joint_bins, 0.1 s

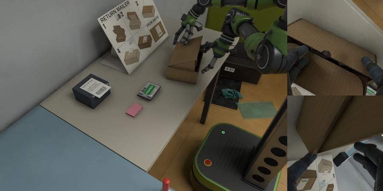R joints -5 0 81 23 -51 -129, 502 -42 95, 1 80 -60, -74 41 54, 68, tips 0 -43 146, 12 43 147, -12 42 147. L joints -55 -12 98 -23 -105 4, 336 22 82, 53 -6 -85, -43 84 -33, 100, tips 0 59 146, 12 -58 147, -12 -58 146. Torso joints 811. Base. Camera 74 902 758, 40 -57 -72, -83 -55 -3

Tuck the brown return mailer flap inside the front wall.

127 125 130 128 136 123 133 128 128 128 128 128 128 128 128 128 126 126 129 128 131 128 202 128 128 128 128 128 128 128 128 128 128 128 128 128
